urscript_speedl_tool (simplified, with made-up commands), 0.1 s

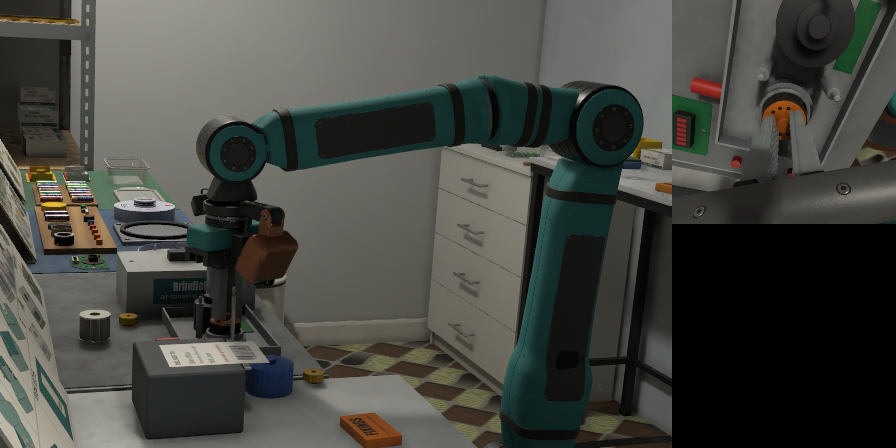R -129 409 1364, 0 100 0, 68 0 73, 12. Base. Camera 465, 1 20 98, 100 -6 0

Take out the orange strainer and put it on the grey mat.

speedl(in_tool([0.009, -0.004, -0.148, 0.00, 0.00, 0.00]), a=5)
rq_move(255)
set_base([0.000, 0.000, 0.00])
